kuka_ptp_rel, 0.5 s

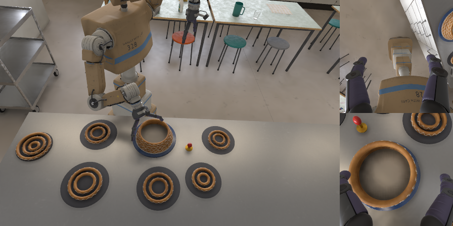R joints 14 29 -12 123 51 -105 78, 435 -416 100, 54 -19 -82, -34 -94 0, 126, tips 0 -98 129, 0 97 132. L joints 155 -16 -146 62 -41 87 -94, 399 70 412, 1 0 -100, 0 -100 0, 126, tips 0 75 146, 0 -74 147. Torso joints 578. Base. Camera 762 -926 994, -25 59 -77, 88 47 8

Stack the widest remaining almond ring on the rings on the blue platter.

R: PTP_REL {A1 -14.48, A2 10.00, A3 12.68, A4 7.77, A5 4.72, A6 -3.59, A7 6.66}
R: SET_thumb({thumb_x 0.0, thumb_y -3.0, thumb_z -1.1})
R: SET_index({index_x 0.0, index_y 3.6, index_z -3.6})
L: PTP_REL {A1 -0.10, A2 0.08, A3 -0.12, A4 -0.02, A5 0.07, A6 -0.02, A7 -0.08}
